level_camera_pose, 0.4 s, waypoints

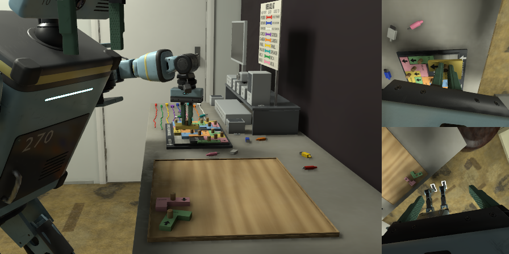R -146 30 643, 0 100 0, -38 0 -93, 110. L -13 342 1454, 0 100 1, -98 0 19, 12. Base. Camera 444, 0 24 97, 100 0 0
R464508411500600500462500407110 L497586613500600501402500519012 B500500500

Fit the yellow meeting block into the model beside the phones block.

R464507411500600500462500407110 L497586614500600500402500519000 B499502500
